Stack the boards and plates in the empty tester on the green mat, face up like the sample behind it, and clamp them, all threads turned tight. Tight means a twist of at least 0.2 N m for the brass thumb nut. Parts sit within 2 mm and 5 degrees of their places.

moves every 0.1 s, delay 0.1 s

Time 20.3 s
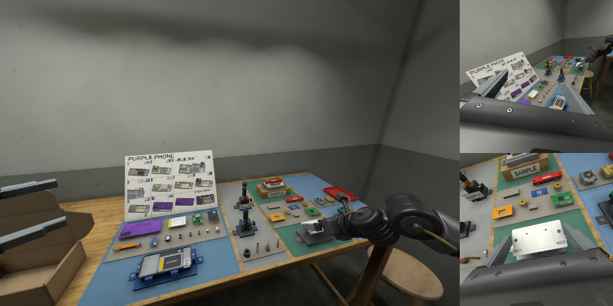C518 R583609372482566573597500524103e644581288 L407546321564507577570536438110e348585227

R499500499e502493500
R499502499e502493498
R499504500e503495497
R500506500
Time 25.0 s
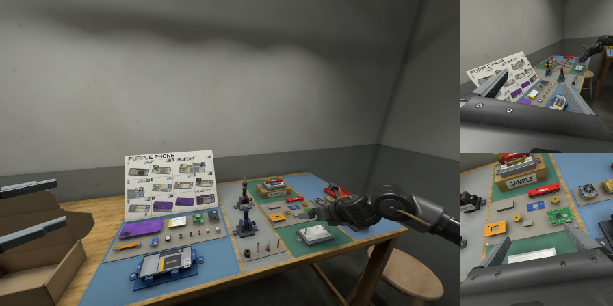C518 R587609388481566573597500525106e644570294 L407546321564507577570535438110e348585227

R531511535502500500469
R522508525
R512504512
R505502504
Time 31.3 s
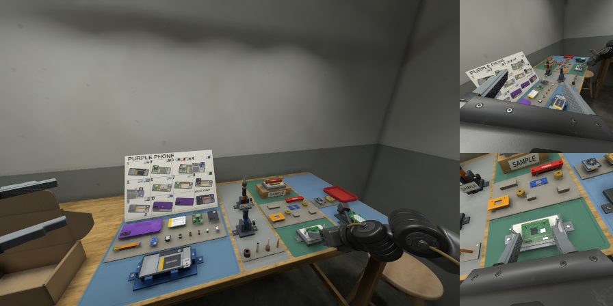C518 R583616368481564574597500524061e645585282 L407546321564507577570536438110e348585227

R500501500499500500510
R500500500499500500506
hold
R500500500500500500500
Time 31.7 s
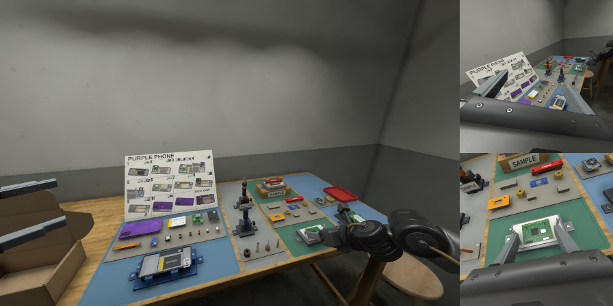C518 R583616368481565574597500524067e645585282 L407546321564507577570536438110e348585227

hold
hold
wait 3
R500491500500500500505
R499482501
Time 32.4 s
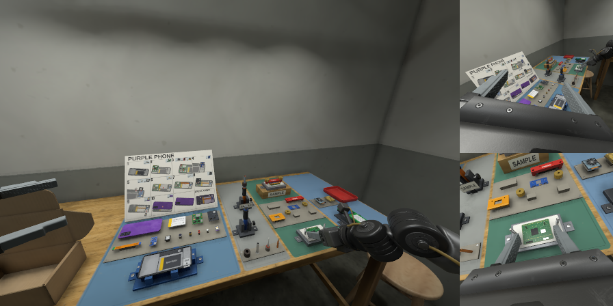C518 R583616368481565574597500524067e645585282 L407546321564507577570536438110e348585227

R491475507
R481475514
R469485522501499500500
R461499527
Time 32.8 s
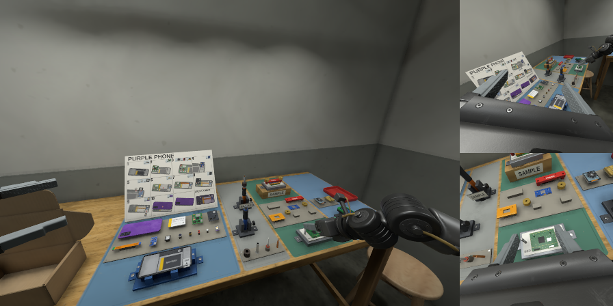C518 R579607372481564574597500524072e644575289 L407546321564507577570536438110e347585228

R459509529
R459510530501500500500e467437551
R460509529
R462509526501499501500
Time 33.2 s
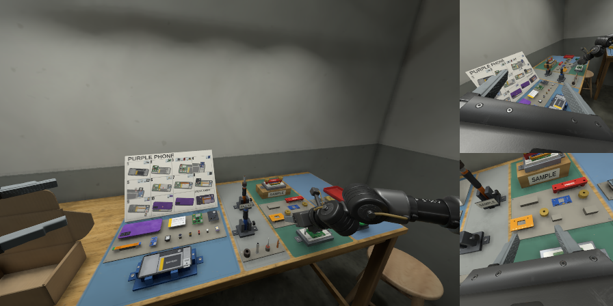C518 R563609383481564575597499525072e636549307 L407546321564507577570536438110e348585227

R470507521
R479506514501499501500
R489502507
hold
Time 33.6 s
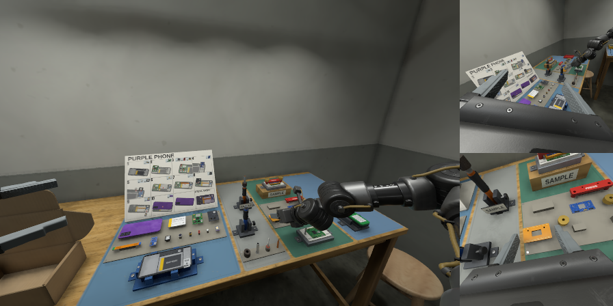C518 R553612390480563575597500525072e623539321 L407546321564507577570535438110e348585227

hold
hold
hold
R500507500e498499502
R501512500e495498504
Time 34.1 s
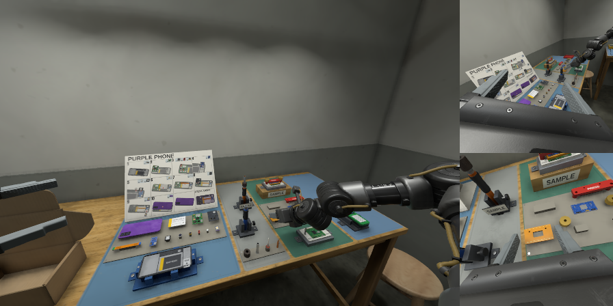C518 R552612390480562575597500526072e622539322 L407546321564507577570536438110e348585227

R501516500
R501513500
R501509500
hold
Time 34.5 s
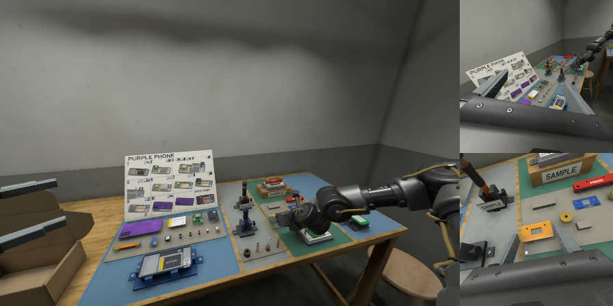C518 R553617390480563575597500526072e621540323 L407546321564507577570536438110e348585227

hold
hold
R500500500500501500486
hold
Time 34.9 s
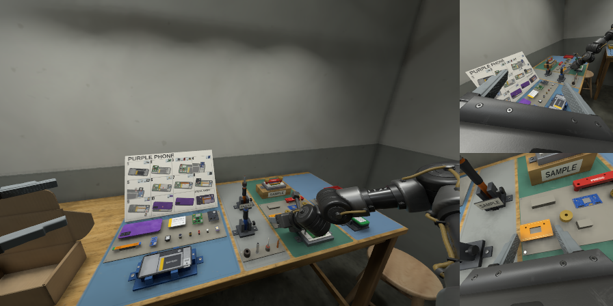C518 R553618390480563575597500526072e621540323 L407546321564507577570536438110e348585227

hold
hold
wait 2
R499490500500499500490
R501480499
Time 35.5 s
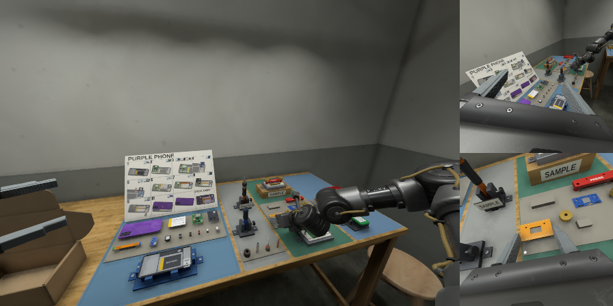C518 R553618390480563576597500525065e621540324 L407546321564507577570536438110e348585227

R507469494
R516466488
R529474480500501500500
R539487473
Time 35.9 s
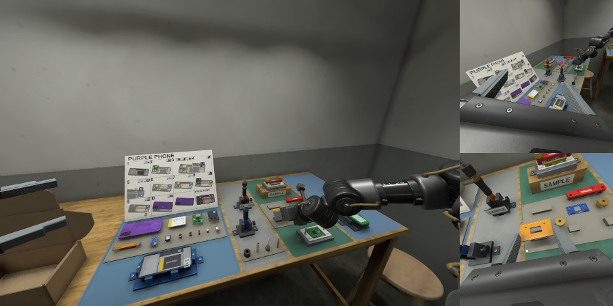C518 R556607388480562576597500526065e625537318 L407546321564507577570535438110e348585227

R544498469
R544501468e539592447
R542502469e523599451
R539503472e510582457
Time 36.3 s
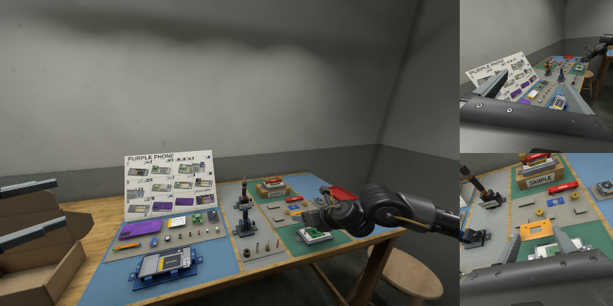C518 R572605376479562576597501526065e641559300 L407546321564507577570536438110e347586227

R530506479e505550466
R520508486e504525474
R511506493e503509485
Re503501493
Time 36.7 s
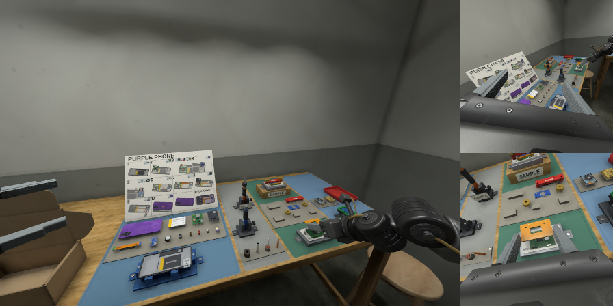C518 R582607369480562576597500525065e644583286 L407546321564507577570536438110e348586227

hold
hold
R500500500
hold
hold
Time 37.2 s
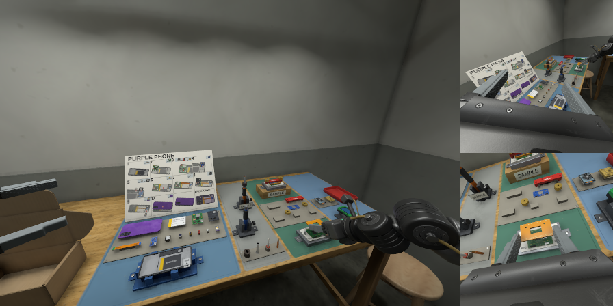C518 R583607368480562576597500525065e645583284 L407546321564507577570536438110e348585227

hold
R500502500500501500500
R500503499e502497497
R500505499e502496496
R500505500e502498496
R500506500e502502496
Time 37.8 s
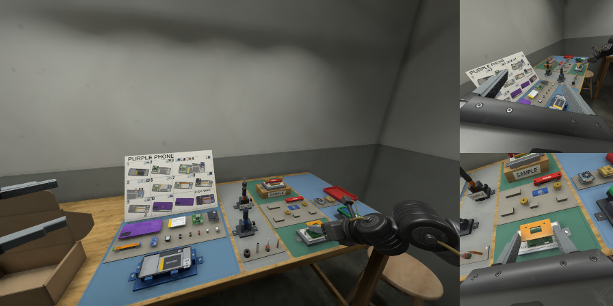C518 R583609368481563576597500524065e645582283 L407546321564507577570536438110e348586227

R500506500
R500506500
R500505500
R500506500
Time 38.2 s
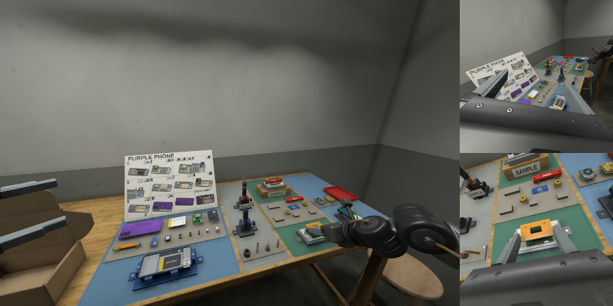C518 R583611368481563576597500524065e645583282 L407546321564507577570536438110e348585227

R500506500
R500506500
R500506500
R500506499
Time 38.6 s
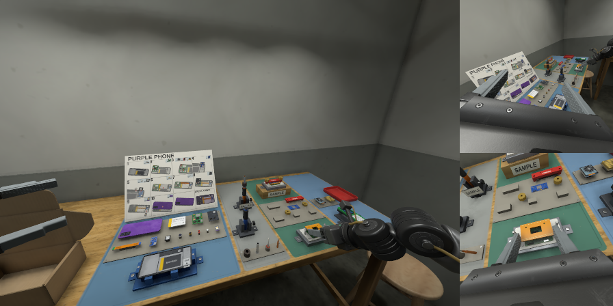C518 R583613368481562576597500524065e645584281 L407546321564507577570536438110e348585227

R500506499
R500506500
hold
R500502500
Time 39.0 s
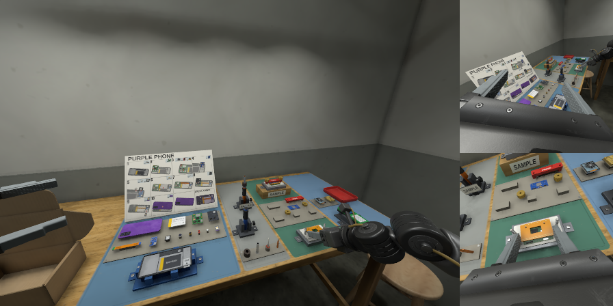C518 R583615368481562576597500524065e645586280 L407546321564507577570536438110e348585227

hold
hold
R500501500500500500510
R500500500500500500505
hold
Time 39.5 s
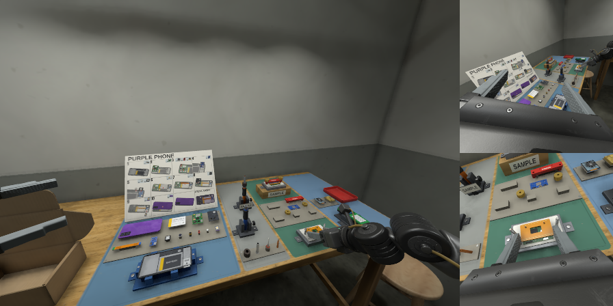C518 R583616368481562576597500524069e645587280 L407546321564507577570536438110e348585227

hold
hold
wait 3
R500491500
R499481501
